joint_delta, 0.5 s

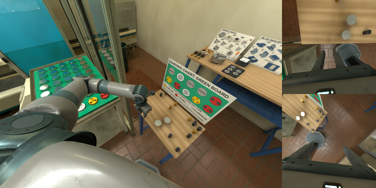R joints 130 75 -95 139 -57 104 -113, 333 -360 484, 0 0 -100, 0 -100 0, 128. L joints 54 43 -79 128 56 -91 59, 448 167 114, 9 -4 -100, -39 -92 0, 34. Torso joints 942. Base. Head 25 50. Camera 125 32 763, 58 27 -77, 42 -91 0

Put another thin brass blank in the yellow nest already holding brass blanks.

R500501500500500500500500 L545302464380503490384500 B500500500
